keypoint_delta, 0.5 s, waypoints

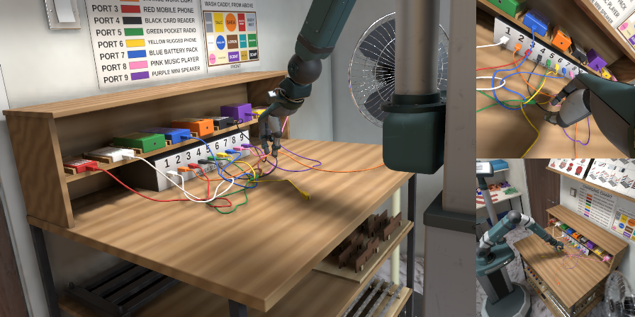R 61 257 1049, -8 100 -4, -49 0 87, 9, tips 15 29 125, 15 64 125, 6 44 74. Base. Camera 1117, -2 25 97, 100 8 0

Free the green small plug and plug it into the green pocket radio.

R468541507504500495498501502t500500500i500501501m500500500 B500500500
